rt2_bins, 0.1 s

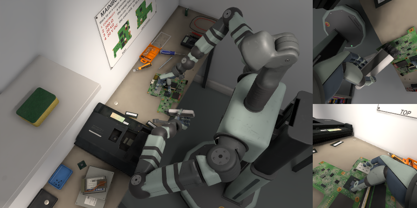R 472 -151 767, -6 58 -81, 99 11 0, 46, tips 13 -2 106, 16 77 107, 5 38 53, -9 36 47. L 310 -44 804, 13 -98 -18, 42 -11 90, 38, tips 12 -12 105, 17 -62 105, 4 -63 105, -10 -64 102. Base. Camera 130 523 1971, 24 -42 -87, -90 -44 -4

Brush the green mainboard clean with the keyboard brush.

0 128 128 128 128 128 128 155 128 128 128 128 128 128 128 128 128 128 128 128 124 128 128 128 128 128 182 128 126 128 128 130 128 128 128 128 128 128 128 128 128 128
